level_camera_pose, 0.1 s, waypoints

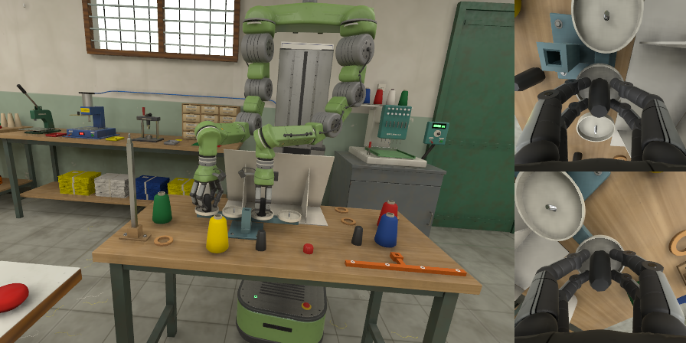R -161 375 929, 0 100 1, -65 0 -76, 27, tips 19 -22 146, 18 21 146, -18 21 146, -18 -21 146. L 39 372 919, 0 100 0, 0 0 100, 27, tips 18 22 147, 18 -21 147, -18 -21 146, -18 21 147. Base. Camera 452, 1 25 97, 100 -6 0
R460594482500600501435500424027t500500500i500500500m500500500r500500500 L510593480500600500500500600027t500500500i500500500m500500500r500500500 B500500500

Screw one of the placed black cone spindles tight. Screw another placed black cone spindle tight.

R460594482500600501455500411028t500499500i500501500r500499500 L510593479500600500476500597029t500501500i500499500m500499500r500501500
